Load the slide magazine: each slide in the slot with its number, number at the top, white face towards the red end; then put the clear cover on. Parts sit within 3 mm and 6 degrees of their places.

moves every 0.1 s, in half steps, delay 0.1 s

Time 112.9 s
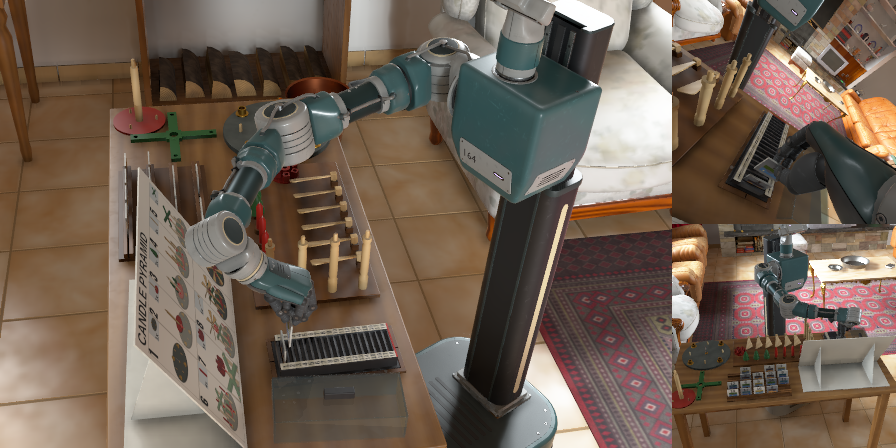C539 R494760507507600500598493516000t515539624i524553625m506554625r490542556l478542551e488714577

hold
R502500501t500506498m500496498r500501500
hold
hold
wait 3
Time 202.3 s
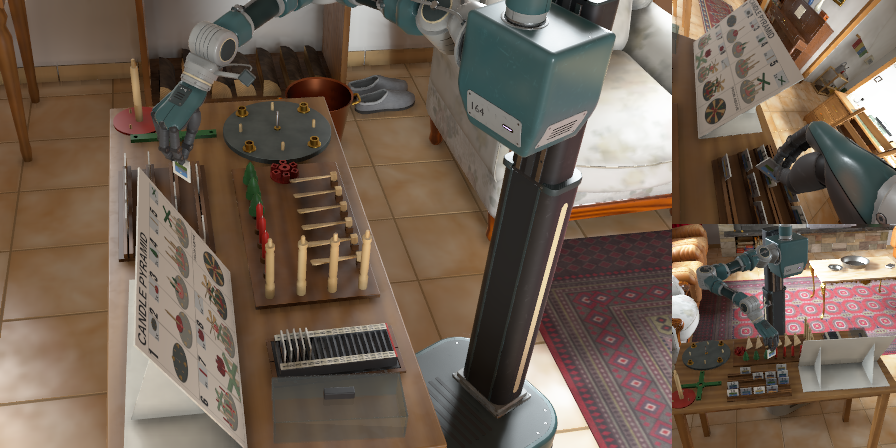C539 R439740591496600495448494415000t515539624i523554625m506552625r490541558l479540553e502685680

R581468398500420497500e456536443
R581472398500420497500r499501499l500501499
R580476400498422499500
R580480400500422500500
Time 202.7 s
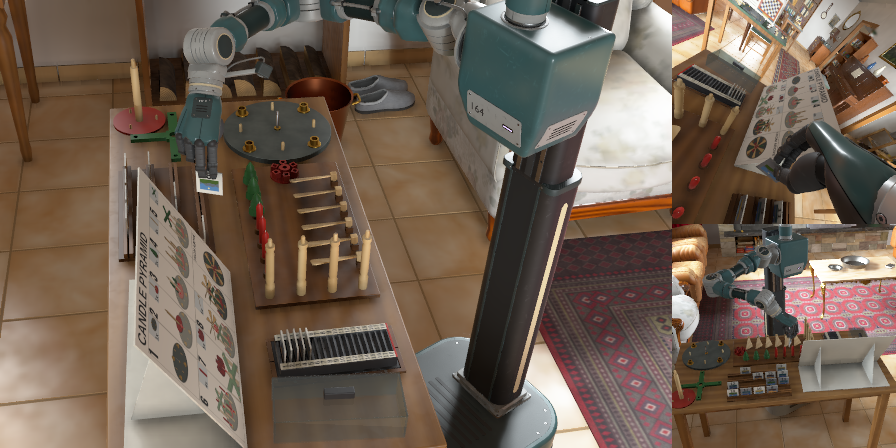C539 R456734570500600494502494400000t515539624i523554625m506552625r490541557l478541551e493691668

R582484401500422500500r500502499
R583488400501422498500
R582492401501422498500e463520366
R582498401500422500500e473510361
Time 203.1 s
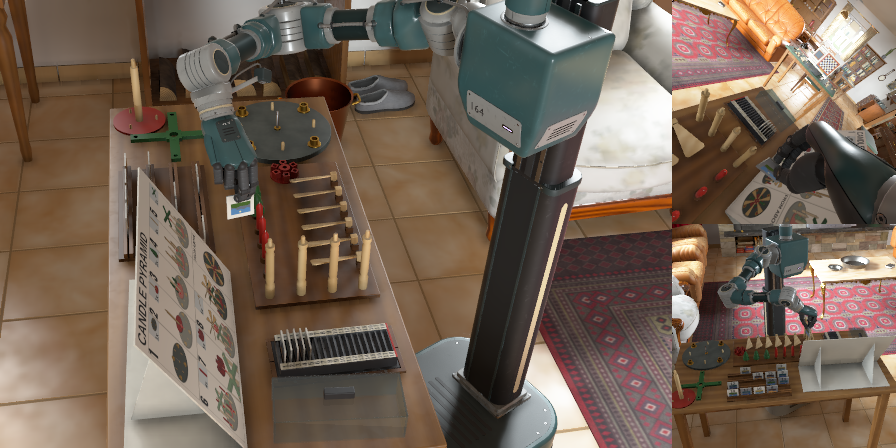C539 R472730550503600494555494417000t515539624i523554625m506552625r490543556l478542551e483700645

R580506403500422500500
R580516403501422498500
R579532404500424500500
R576548407500426500500t499508497i499497499
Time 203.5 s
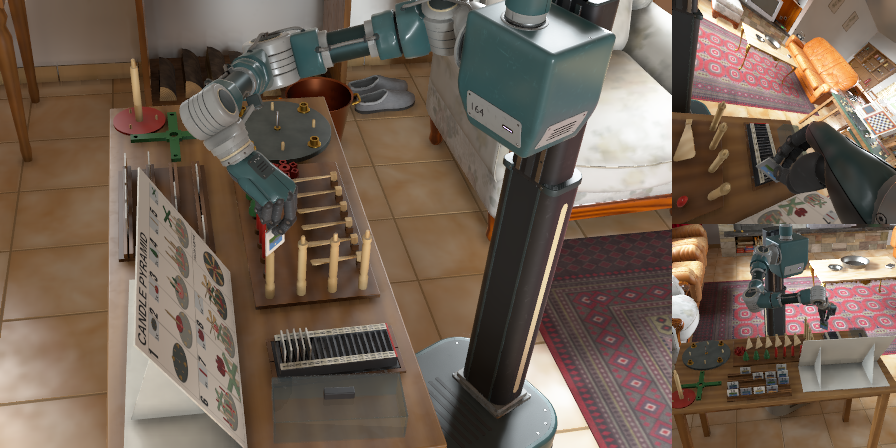C539 R488732530506600497591493460000t515539624i523554625m506552625r490543556l478542551e479702615

R569572420500434500500
R558588433500446500500
R537590458499464502500e540520427
R521578478499480502500e527516458
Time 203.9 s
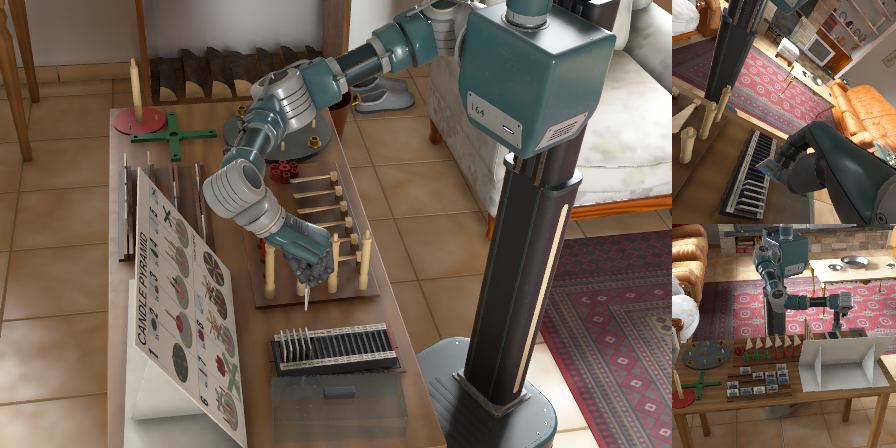C539 R502746513507600500600493507000t515539624i523554625m506552625r490543556l478542551e487706587

R509556492
R505538497
R503518500
R503506500
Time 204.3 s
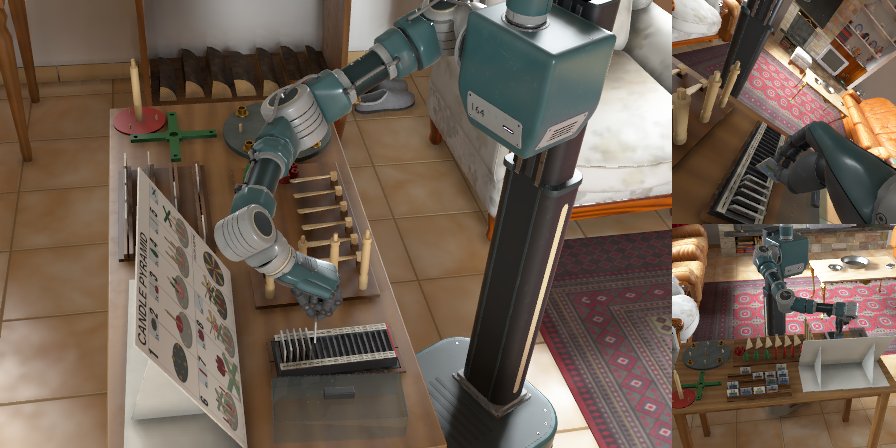C539 R505758510507600500599493515000t515539624i523554625m506552625r490543556l478542551e491709581

R503500500
hold
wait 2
R503498500500498500500
hold
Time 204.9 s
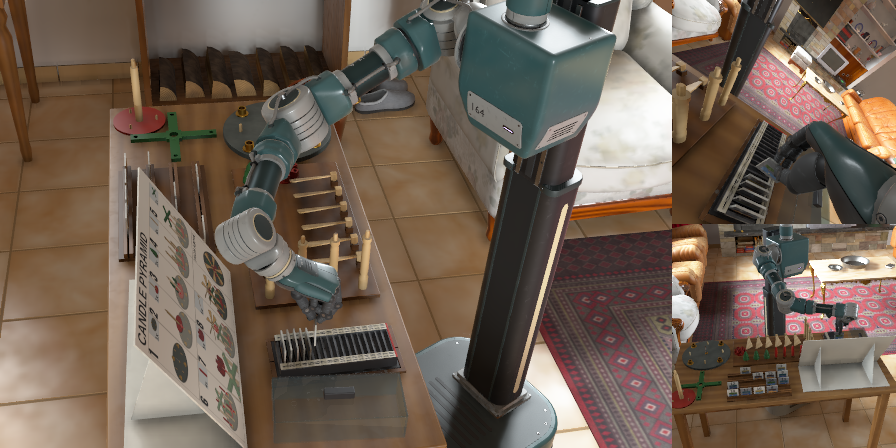C539 R505760510507600500599493515000t515539624i523554625m506552625r490543556l478542551e492709581

R502500501502492501500
R502502504502484501500
R503502503502478501500
R503504503500480503500e505486478
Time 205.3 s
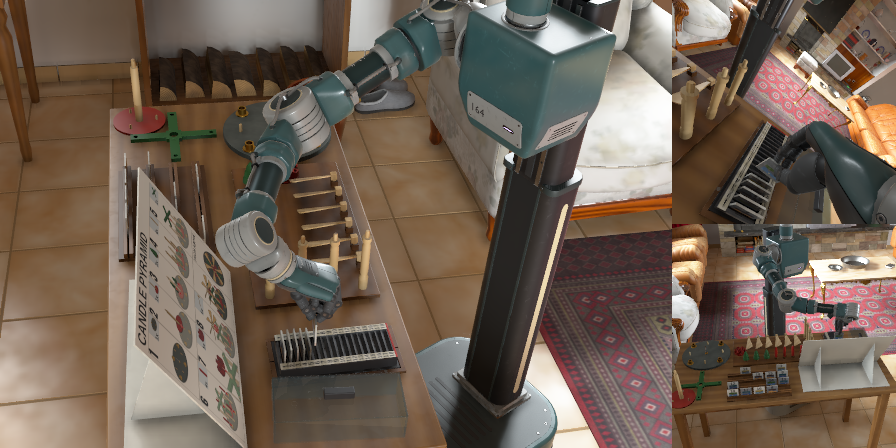C539 R505760510507600501597493523000t515539624i523554625m506552625r490543556l478542551e492709579

R504512501500488503500
R502522501e502494491
R503528500e506502492
R501528498e508506491
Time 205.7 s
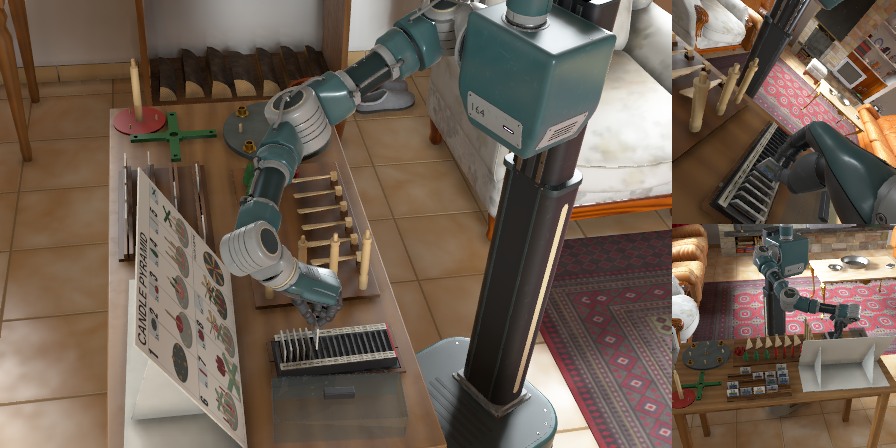C539 R505763510505600502595494531000t515539624i523554625m506552625r490543556l478542551e493707577

R504530501e509510495
R504528501
R503522500
R503516500
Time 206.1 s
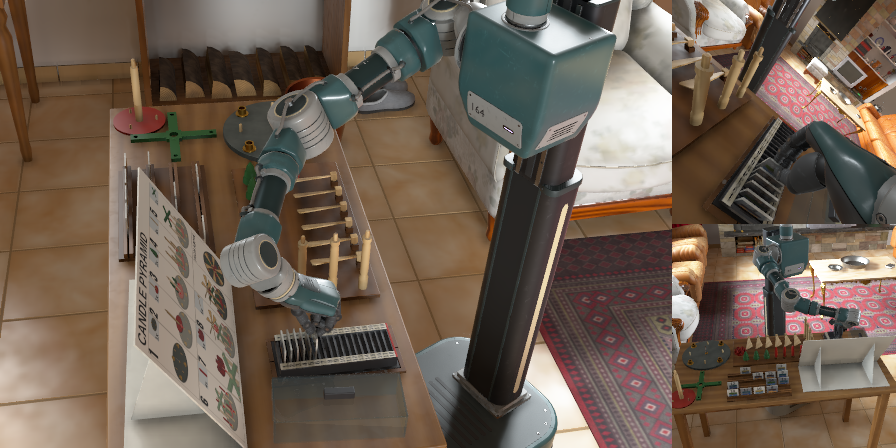C539 R505769510505600502595494530000t515539624i523554625m506552625r490543556l478542551e494709576

hold
hold
hold
R502500501t499503499i500499500m500498499
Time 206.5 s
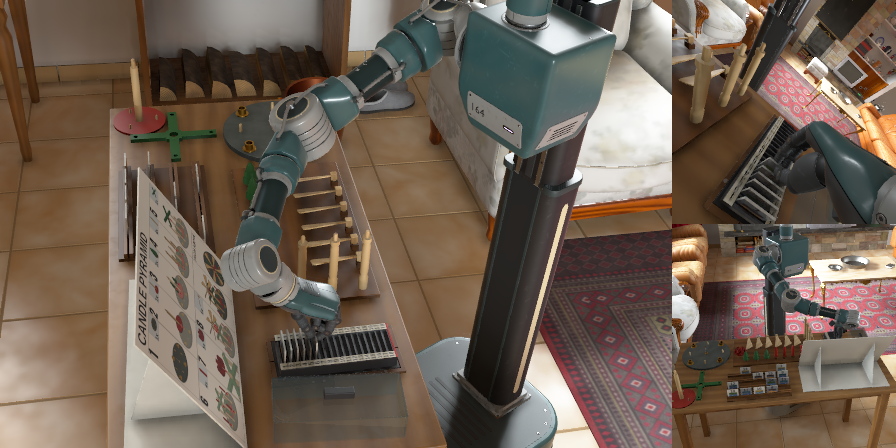C539 R505771510505600502595494530000t515539624i523554625m506552625r490543556l478542551e495710576

R503502500t500501500i500499500m500499500
Rt500499500i500501500m500501500
Rt500498500i500502500m500502500
R503500500t500498500i500503500m500503500
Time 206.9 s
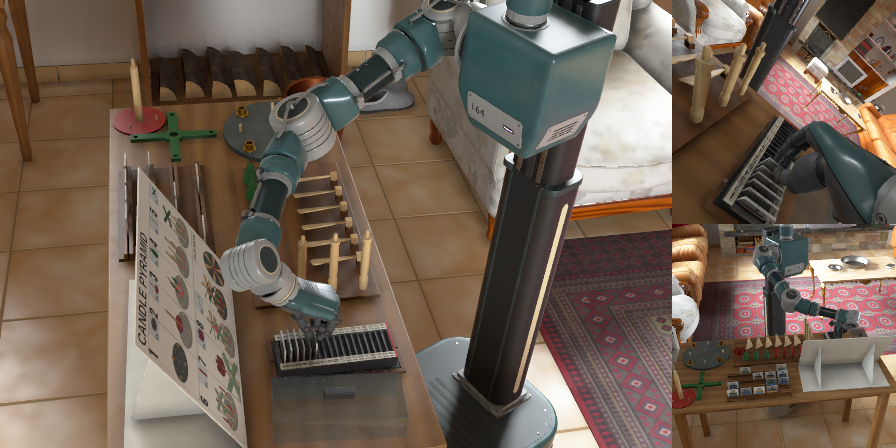C539 R505771510505600502595494530001t515538624i523555625m506553625r490543556l478542551e495710576

R502494501t500497500i500503500m500503500
R502480501t500490500i500508500m500510500r500498504l500498503
R500464503t500492500l500499503
R495440512498500499500t500495500r500498507l501498506
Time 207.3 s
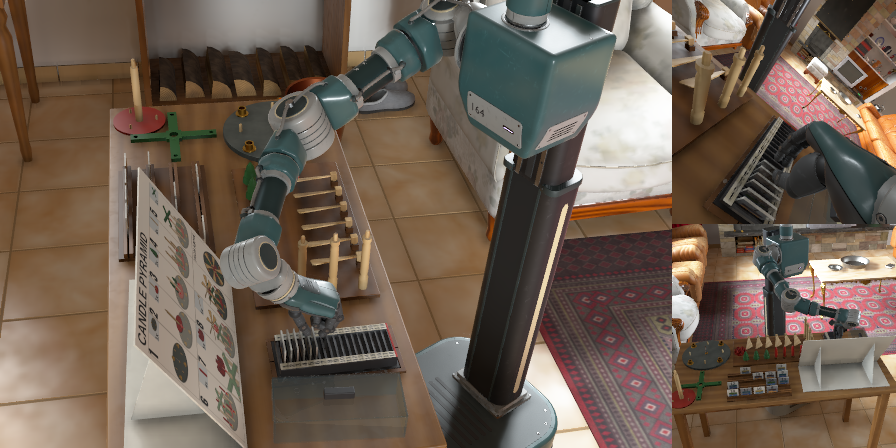C539 R505769510505600502595494530014t515532624i523561625m506560625r490542558l478541552e495709576

R485422524t500499500r500500504l500499504
R467410546498502499500r500500504l500500503
R452410564498504499500l500500502e452458567
R439420580498506499500r500500502e449446580
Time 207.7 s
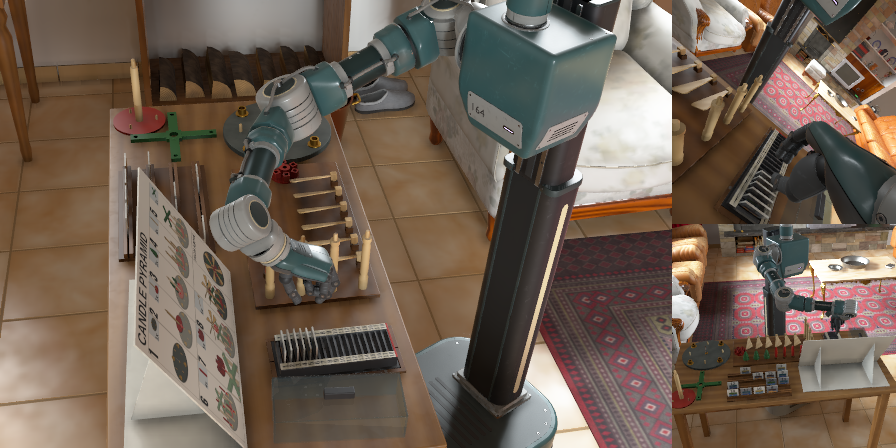C539 R500752517506600500595494530021t515529624i523564625m506564625r490541563l478540557e489705583

R433436590498506499500e456448588
R428454596498506499500r500499501l501500501e465452593
R424466601498506499500r500499501e475464593
R425478604497506497500e481472588
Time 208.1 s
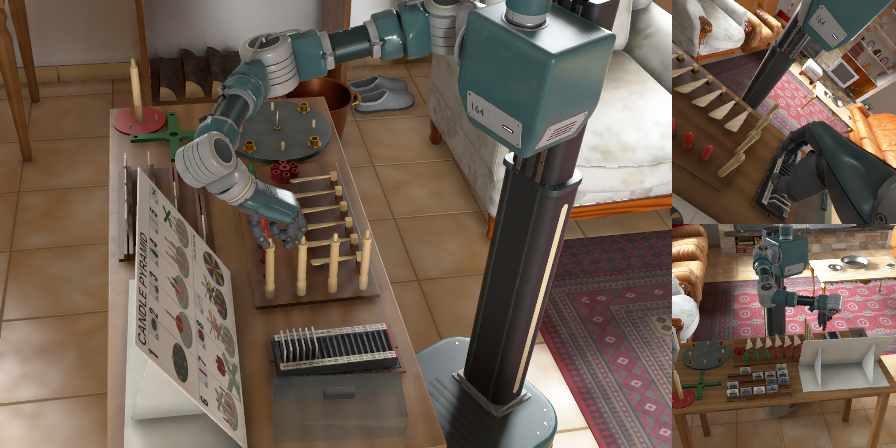C539 R485740536506600498596495526021t515529624i523564625m506564625r490541565l479540559e479694602

R425490604497506497500e488472584
R422502604498506499500l500499501e494474576
R422512604498508499500
R426528602498506499500
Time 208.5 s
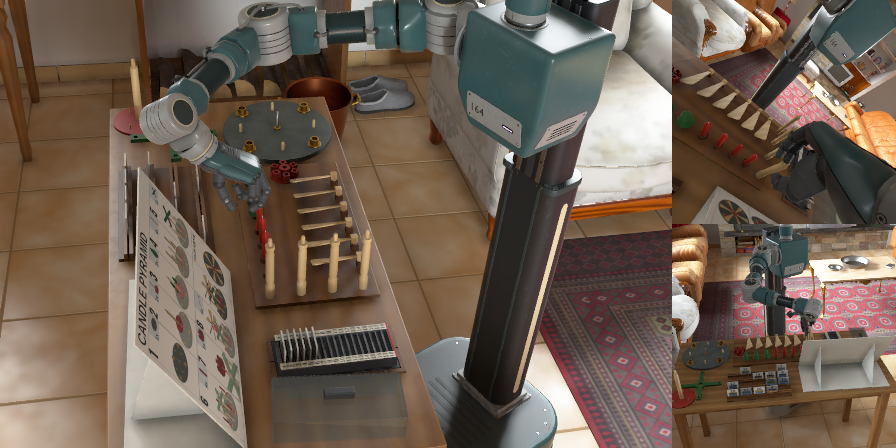C539 R468739558508600495597494521021t515529624i523564625m506564625r490540566l479539560e476688621

R430544598497506500500
R436566587499506502500
R445580576e505522512
R462582552500502500500e504524493
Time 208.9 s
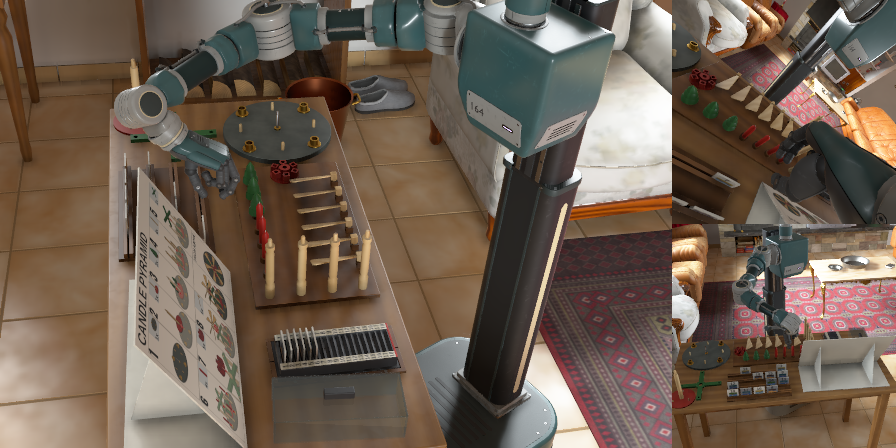C539 R453750577508599493598493517021t515529624i523564625m506564625r490540566l479539560e478691631

R480574530e504526485
R494556513
R501536506500500503500
R503516500
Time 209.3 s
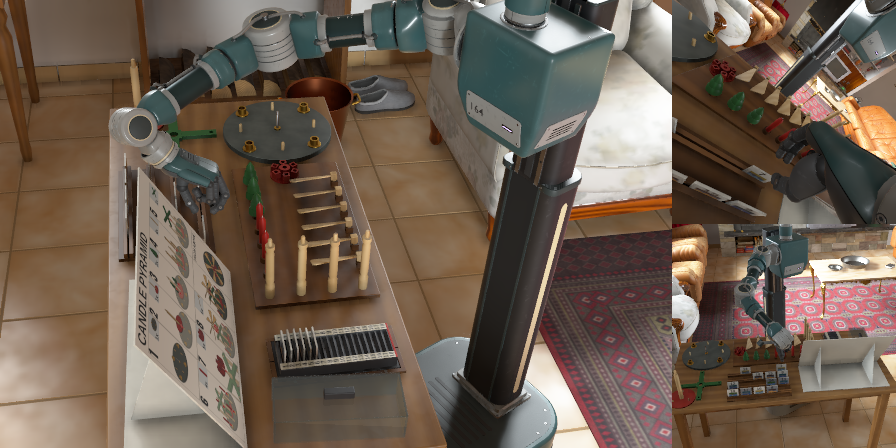C539 R448764583509599493598493516021t515529624i523564625m506564625r490540566l479539560e478696630

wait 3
R503498500
hold
hold
R500514503t500504500i500496500m500495500
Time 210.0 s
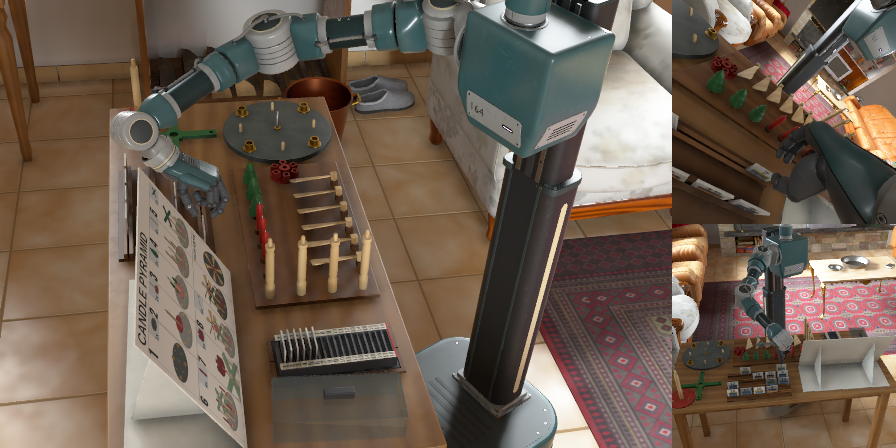C539 R448766583508599492598493516021t515529624i523564625m506564625r490540566l479539560e479697630

R497530503
R499538502t500504500i500496500m500495500
R503532500t500504500i500495500m500495500
R504520501t500504500m500495500
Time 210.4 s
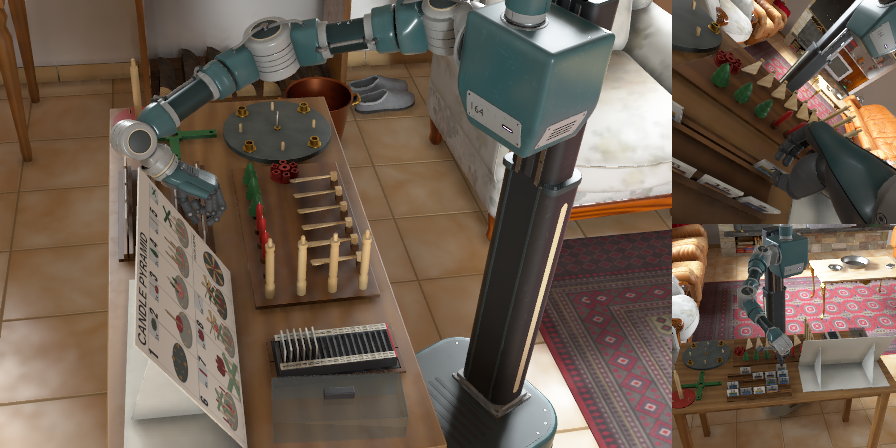C539 R447772583508599492598493516012t515533624i523560625m506559626r490540566l479539560e479699627

R503508500t500504500i500495500m500495500
Rt500504500i500495500m500495500
Rt500504500i500495500m500495500
R504492501t500501500m500499499
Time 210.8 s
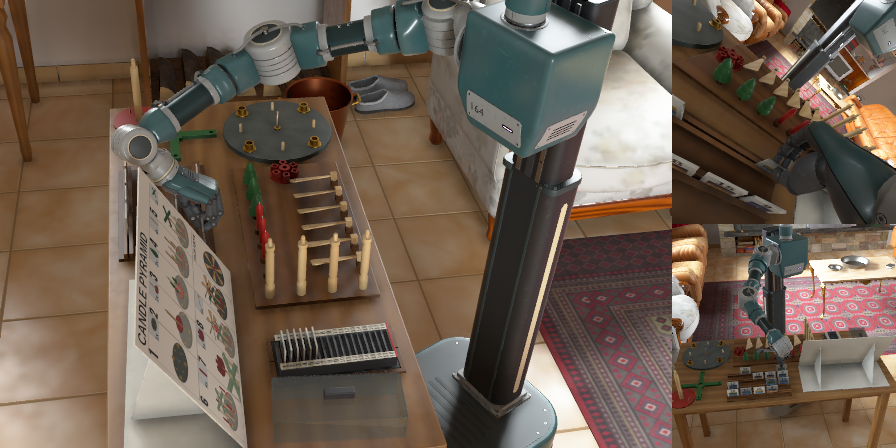C539 R447774583508599492598493516002t515537624i523554626m506554626r490540566l479539560e479701626

R503482500t500504498i500499499m500498498l500501499
R503462500t501509497i499498498m500496497r500500497l501500497
R504440498l501500497
R508410494500506500500i499497499m500495498r500500497l501500497e496458527
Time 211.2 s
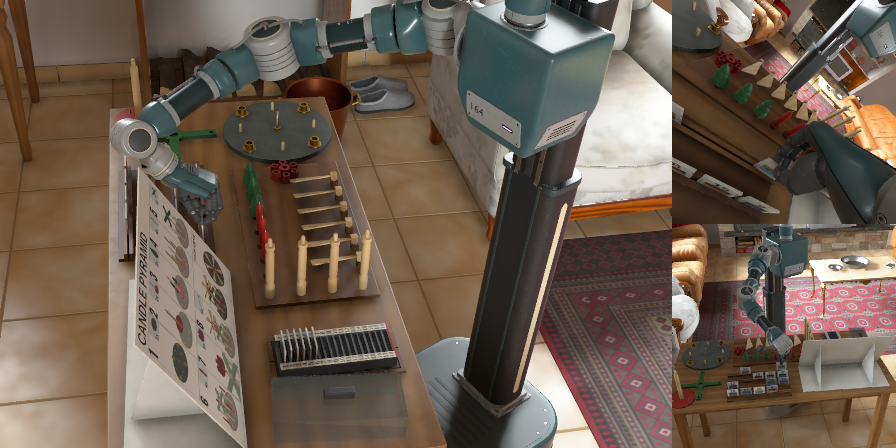C539 R447769583508599492598494516000t515539624i523553625m506553625r490540564l479539558e479699628

R516394484500518500500i499496499r500500497l501500497
R528402463500542500500t500506498
R538424441500564500500m499496498r500500497l500500498
R540446427500576500500
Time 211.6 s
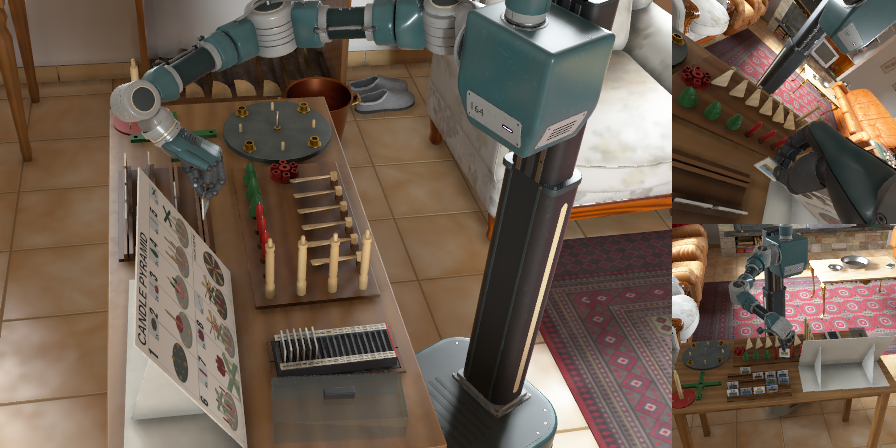C539 R451749578505599491600494496000t516539624i523553625m507552625r490540561l479539555e478691635

R537466421498580499500r500501497l500501498e508492538
R535482417498580499500e507492532
R530488413497580500500
R529494412497580500500t500507498r499501499l500501499
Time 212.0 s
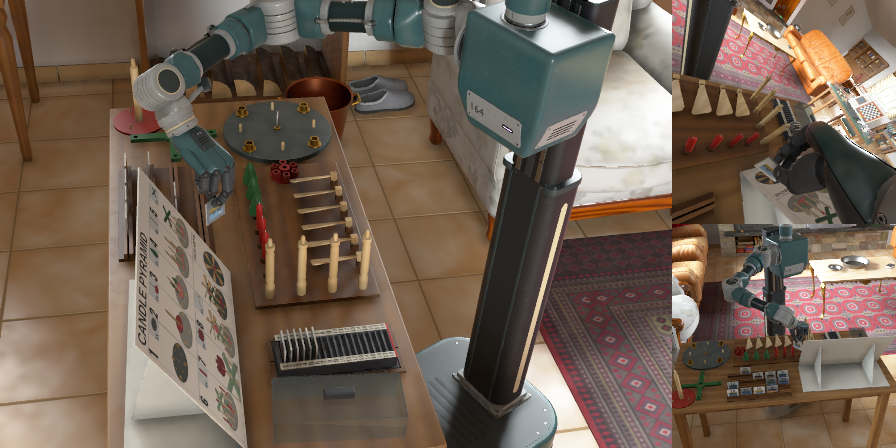C539 R458743562501600491582494443000t515538624i523553625m506552625r491541558l479540553e480689644

R527500411499580502500
R529504412499580502500
R529506415497578503500r500501499l500501499e495484491
R530508423497572503500e493484484
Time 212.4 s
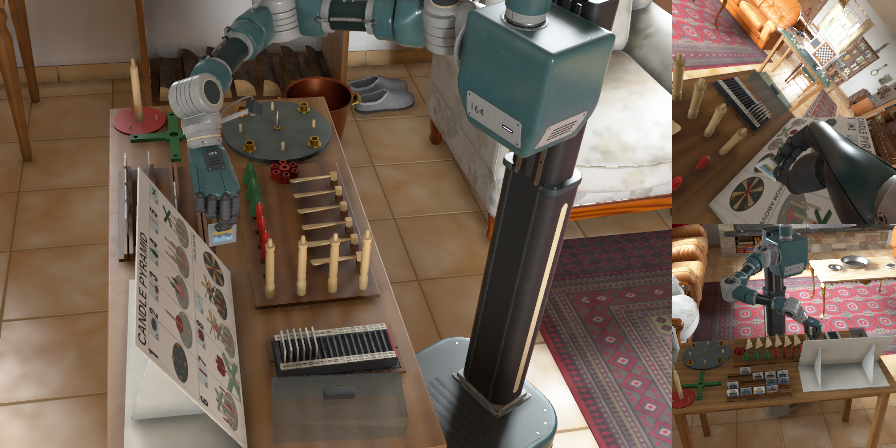C539 R463743544495600493538495408000t515539624i523553625m506552625r490541557l478541552e481689646

R529508430497566503500
R529510436497562503500
R533512439497560503500e491520451
R537512440499560502500e492530441
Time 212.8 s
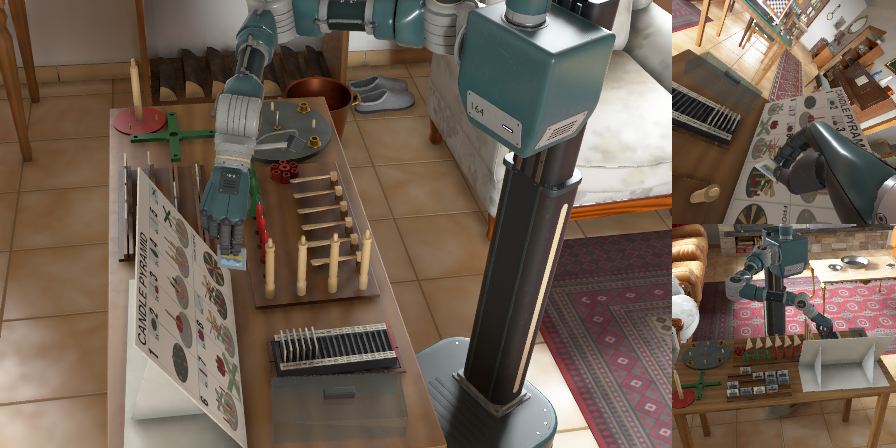C539 R469744530492600495492495400000t515539624i523553625m506552625r490542556l478542551e479686640

R547516440499566502500e493534424
R555518439497574503500
R567522441497580503500
R576524449500582503500
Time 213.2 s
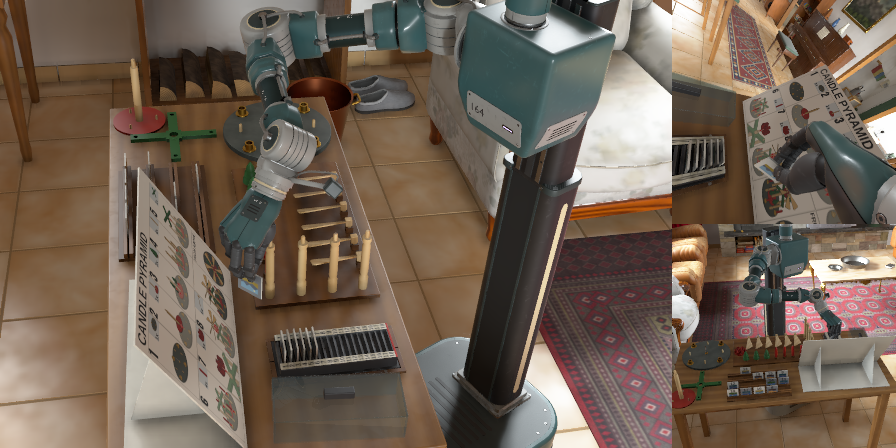C539 R478748519490600499446494416000t515539624i523553625m506552625r490542556l478542551e477693624

R588530459500582503500
R601534469500580503500e547554362
R599534481500570503500
R587532492502558501500
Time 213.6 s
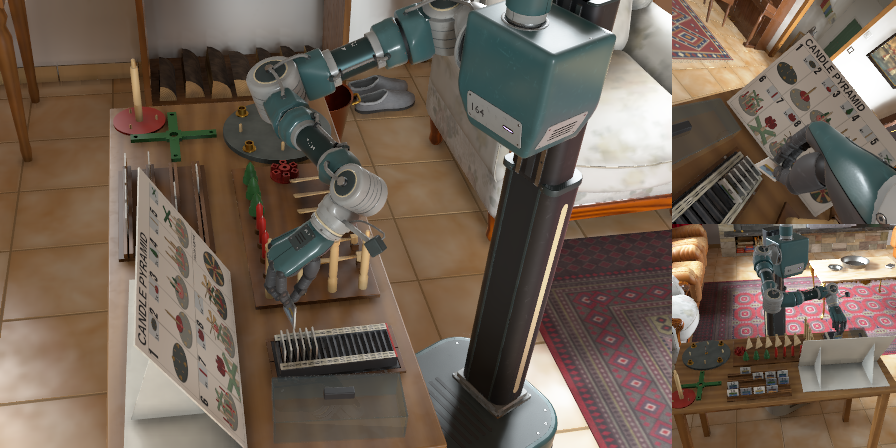C539 R497754511491600504409494458000t515539624i523553625m506552625r490542556l478542551e483704597

R564530498502540501500
R540526502502522501500m500497499r500501499
R520516501502510501500
R510508500
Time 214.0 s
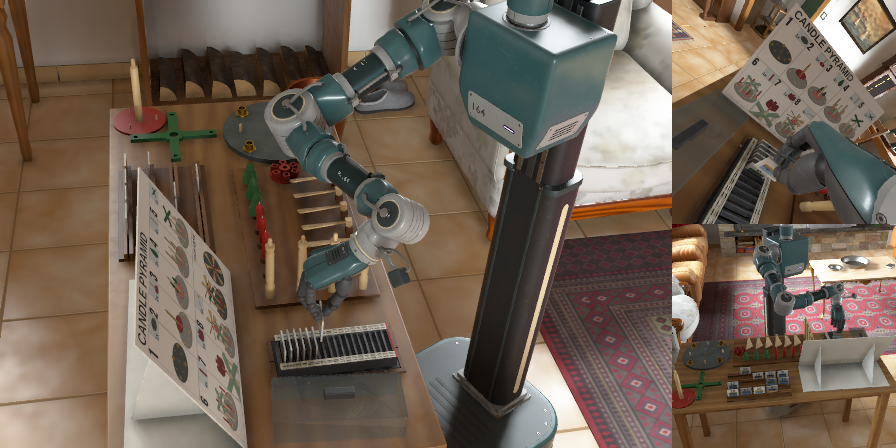C539 R508759511492599506402493482000t515539624i523553625m506552625r490542556l478542551e492713584

R503502500
hold
hold
hold
R500514497500490497500
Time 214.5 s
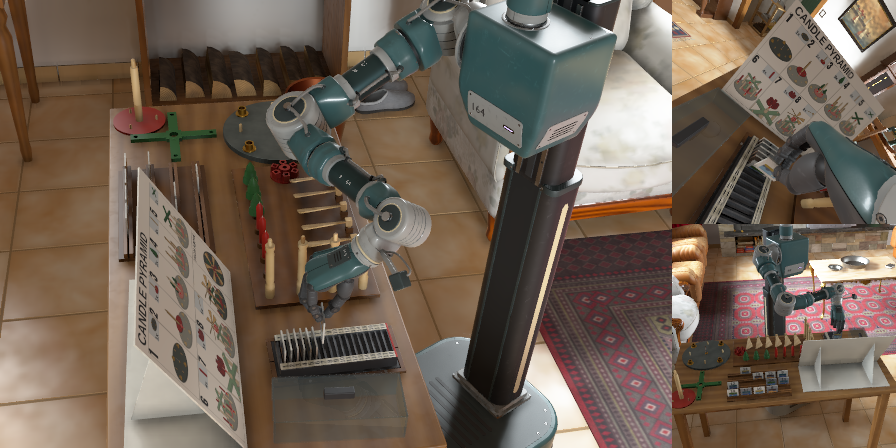C539 R508760511492599507402493483000t515539624i523553625m506552626r490543556l478542551e493714583

R497528497500482497500
R496534499500486497500
R500530500500494500500e499506507
R503528500e502506501
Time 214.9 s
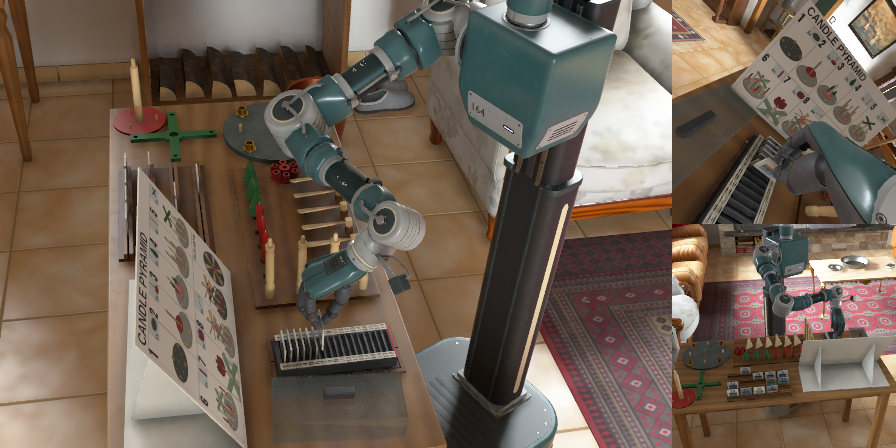C539 R507765511493600506403495475000t515539624i523553625m506552626r490543556l478542551e492715586

R504524498e503506500
R503520500
R503514500
R503508500
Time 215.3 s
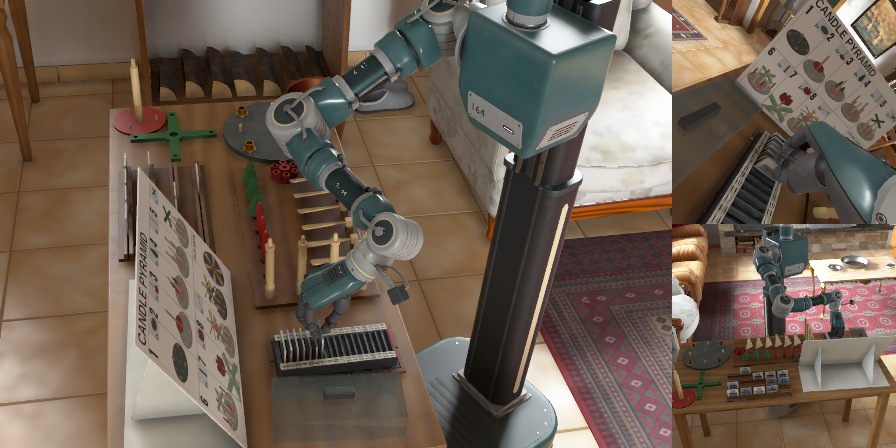C539 R507770510493600506403495474000t515539624i523553625m506553626r490543556l478542551e493716586

hold
hold
Rt499506498i500497499
R502500501t500503499i500499499m500499499
R502502501t500499500i500501500m500501500
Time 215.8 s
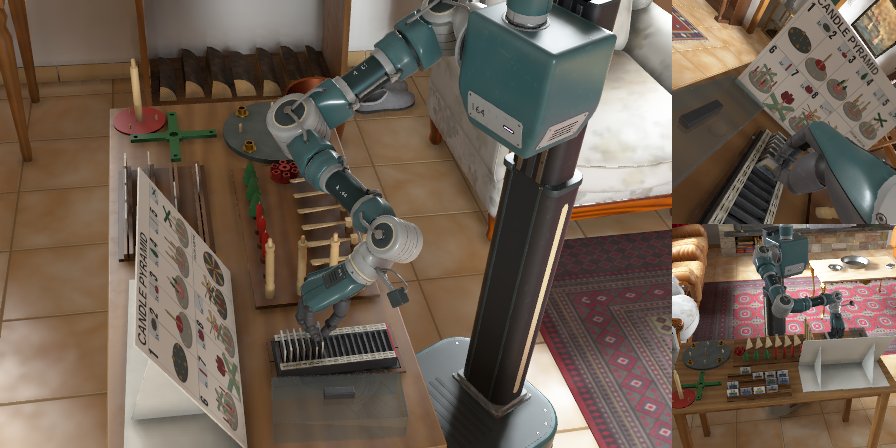C539 R507771510493600506403495474000t515539624i523553625m506553626r490543556l478542551e493717586

Rt500499500
R503498500t500498500i500502500m500502500
R503494500t500498500i500503500m500503500
R503480500t500496500i500506500m500505500r500500501
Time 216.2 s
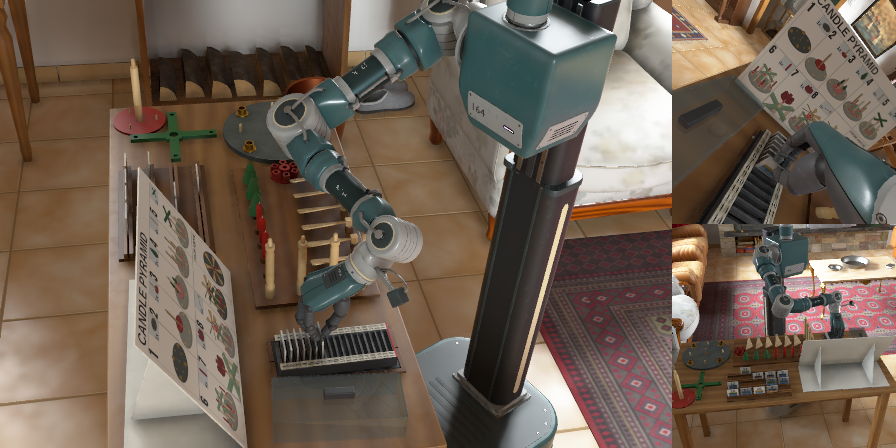C539 R507771511493600506403495474002t515537624i523554625m506554626r490543556l478542551e493717586

R502462501t500492500i500509500m500510500r500499502l500499501
R497438510t500494500r500498506l501498505
R491418524m500505500r500499504l500499504e473462517
R477406546498502499500r500499506l501498504e458444538
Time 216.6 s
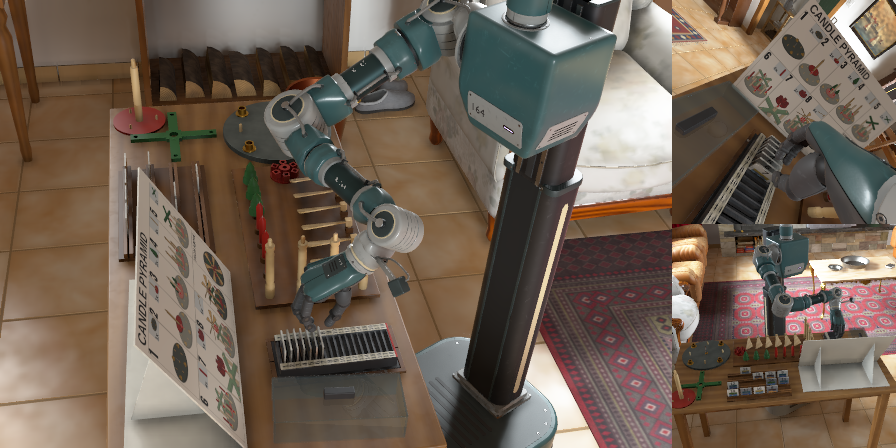C539 R507764511493600506404495474018t515530624i523563625m506563626r490541558l478541553e491714587

R464404569r500499505l500499504e442408558
R446418590498502499500l501499504e437386586
R436438603498504499500l500500502e448404613
R428460609498504499500r500500501l500500501e467440634
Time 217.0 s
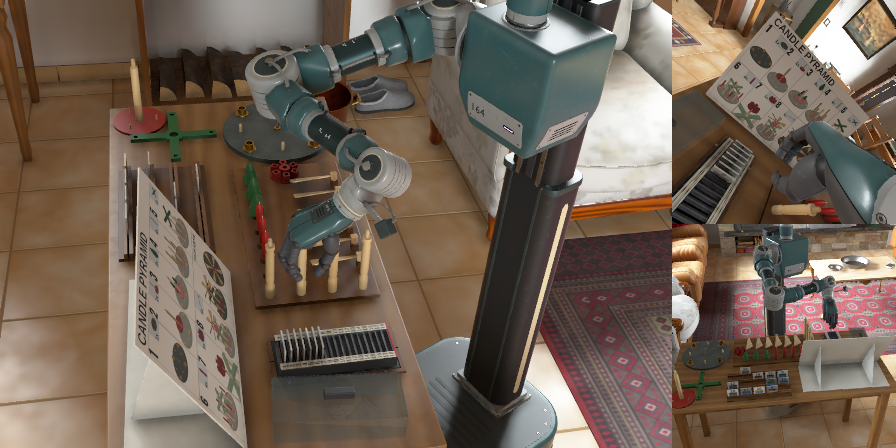C539 R499745525493600505403495475020t515529624i523564625m506565626r490540565l479539558e481697598

R422476610500504500500e484466645
R415490606500504500500e500474648
R409498601
R405508596497502500500
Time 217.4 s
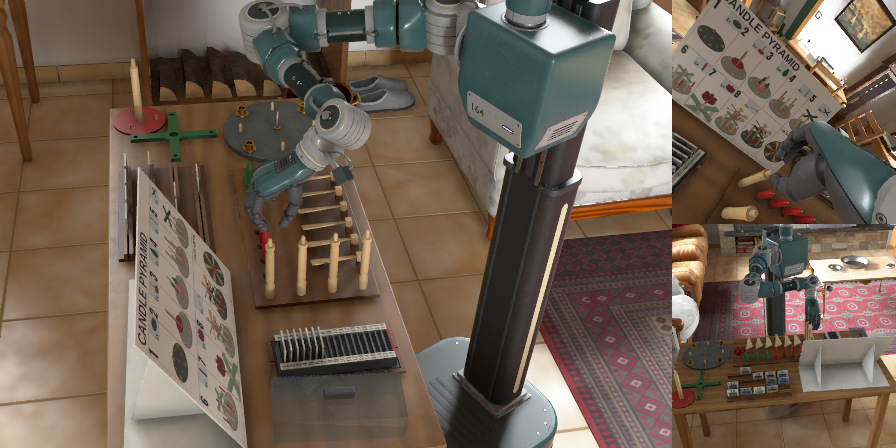C539 R482740547494600504403495478020t515529624i523564625m506565626r490540566l478539559e477688627

R402516590497504500500
R396522585497504500500
R393526580
R390532573499504502500
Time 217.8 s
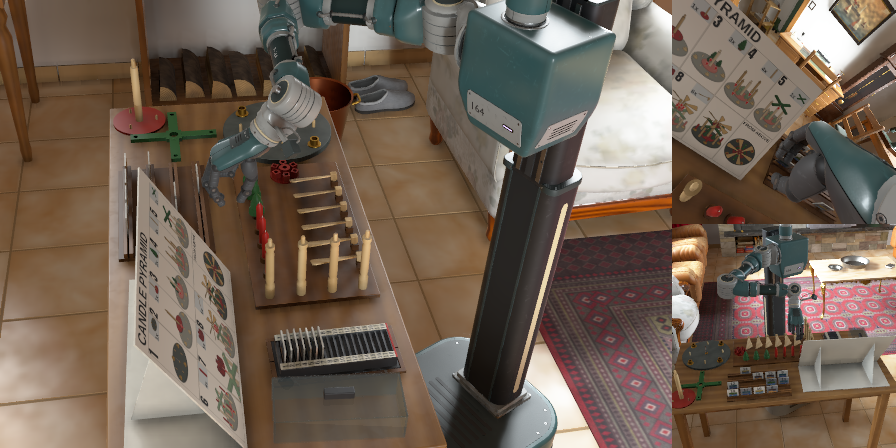C539 R461743566494600502402495480020t515529624i523564625m506565626r490540566l478539559e483686653

R388536566
R386540559497504500500
R386546554
R385552548496502502500e496508492
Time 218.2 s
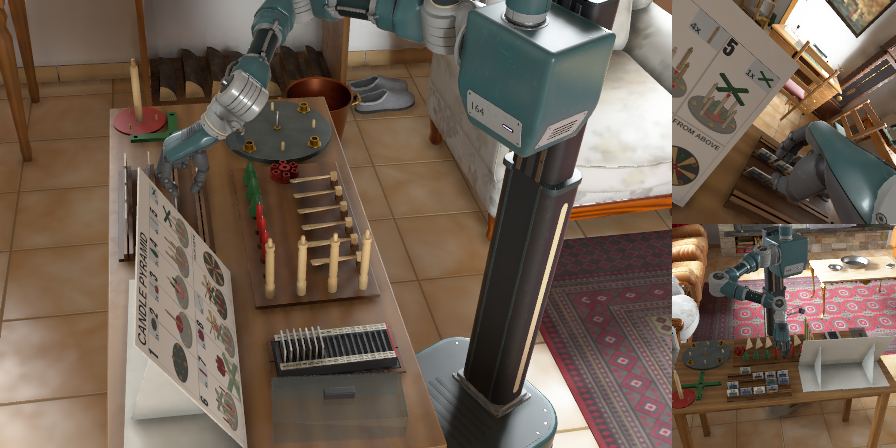C539 R437751580495600501402495482020t515529624i523564625m506565626r490540566l478539559e488686663

R389556540497502503500
R408552530
R432548519499502502500
R461538509
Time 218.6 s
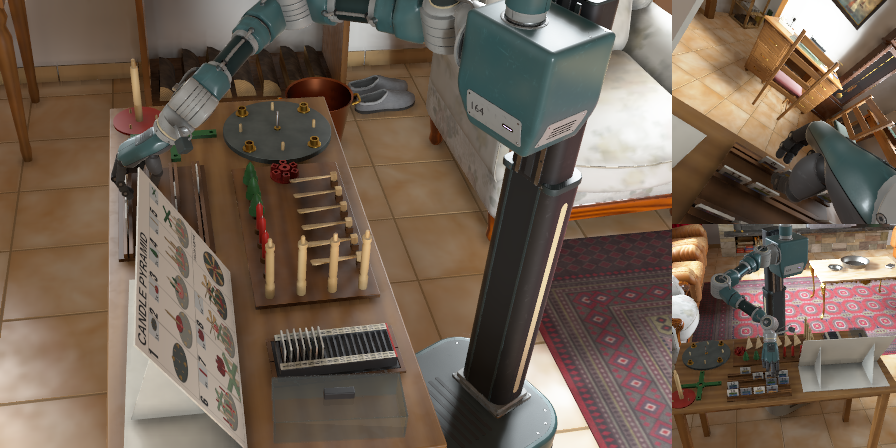C539 R414762588495600500402495483020t515529624i523564625m506565626r490540566l478539559e487689659

R482528500
R494516498
hold
hold
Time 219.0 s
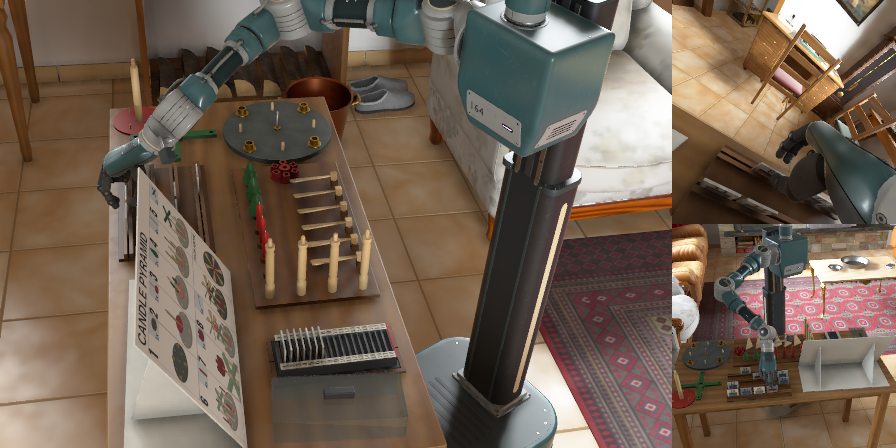C539 R408769590495600499401495484020t515529624i523564625m506565626r490540566l478539559e485692655

R504498498
hold
hold
R503508500t500502500i500499500m500497499
R503520500t500505500i500496500m500494499
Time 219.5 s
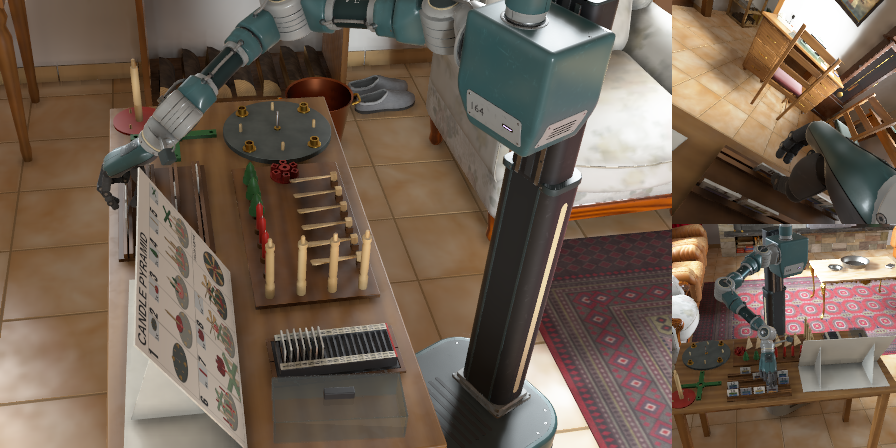C539 R408769590494600499401494484020t515529624i523564625m506564626r490540566l478539559e485692655

R503524500m500495500
R504520501t500504500i500496500m500496500
R503512500t500504500i500496500m500496500
R503506500t500504500i500496500m500495500
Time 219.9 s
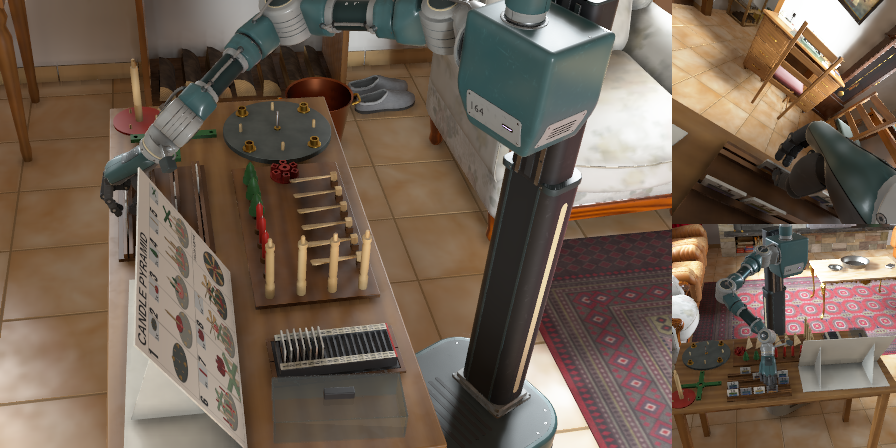C539 R408774590495600499401494484010t515534624i523560625m506558625r490540566l478539559e485694654

Rt500504500i500496500m500496500
R503498500t500504500i500496500m500495500
R503492500t500504500i500496500m500496500
R503482500t500499500i500495500m500500499
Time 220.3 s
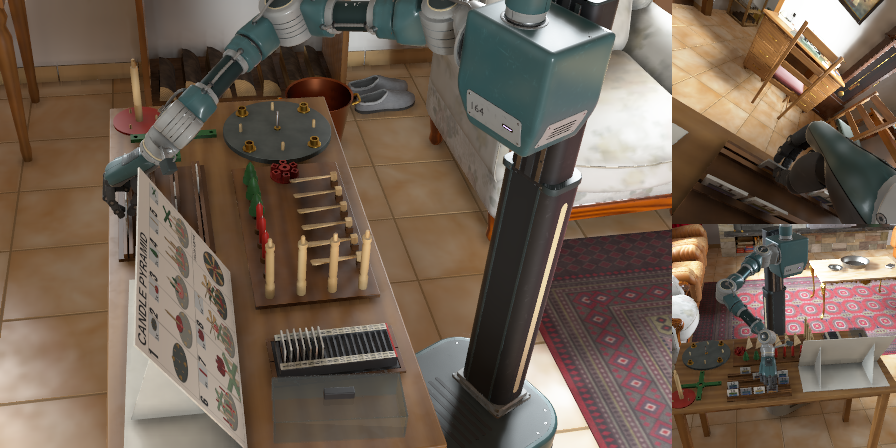C539 R408774590494600499401494484002t515538625i523555625m506554626r490540566l478539559e485694654

R503462500t500503499i500500499m500498499
R507442498t500508497i499499499m500496498r500500498l501501499
R522422495t501511496m500495498r500500497l501501497e503468521
R543412489t501509497i499497499r500500497e510462532
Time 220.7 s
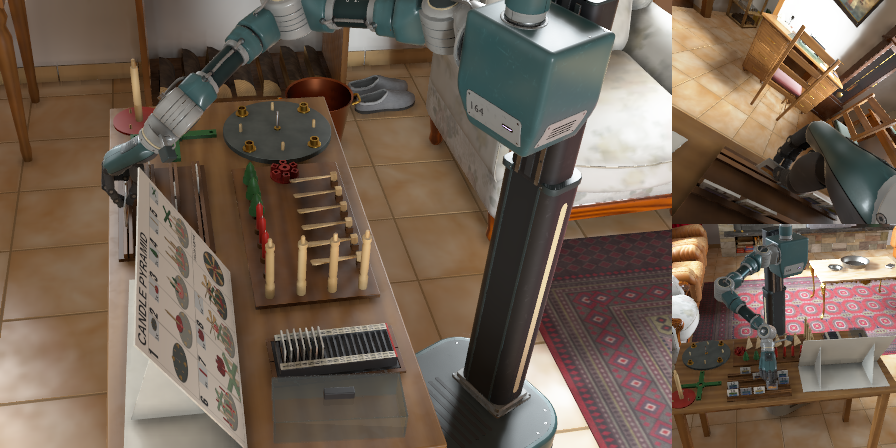C539 R409766590494600499401494484000t515539624i523554625m506553625r490540565l479539559e485692656

R572416476i499496498r500500497l500500497
R597430464t500507498r500500497
R609442453r500500497l500500498
R610448445
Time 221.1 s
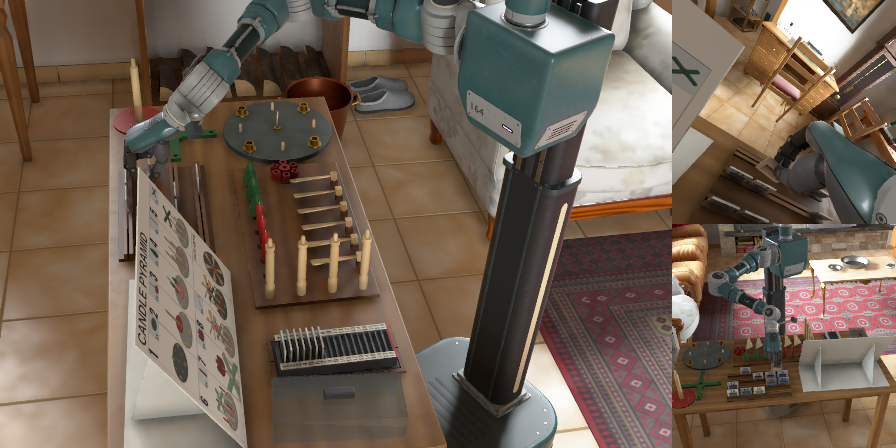C539 R424749585494600499401493484000t515539624i523554625m507553625r490540561l479540555e488685663

R608454436r500501497l501501498
R605456429e481494469
R603460422500500497500l500501498e474496453
R602462418r499501498e468494438
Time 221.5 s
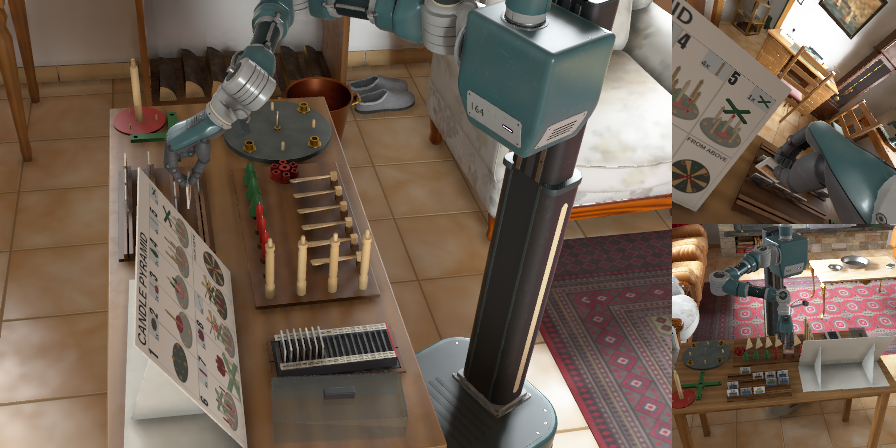C539 R446739572493600499401493484000t515539624i523554625m507553625r491541558l479541553e487684660

R600468414
R597472411i500497499r500501499l500501499
R595476407
R593480406r500502499e476506382
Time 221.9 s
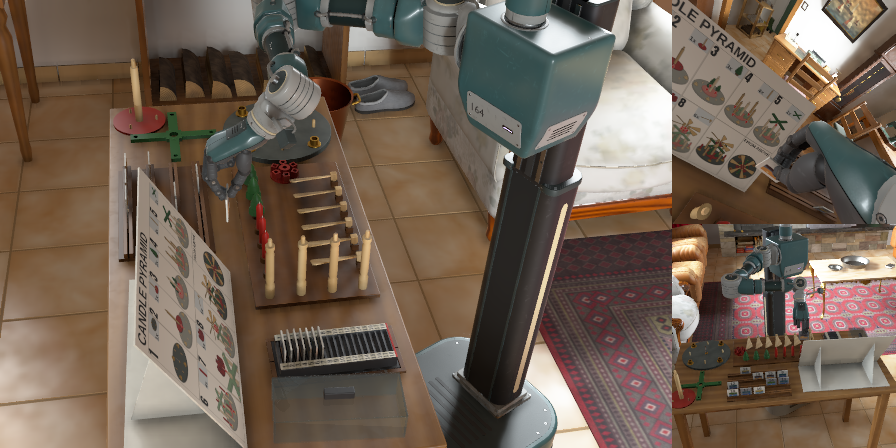C539 R466733555494600499401494484000t515539624i523554625m507553625r490542557l478542552e480684644

R592486405e484502375
R592494405e492504374
R593504406498500499500e503494370
R593514406e512464370
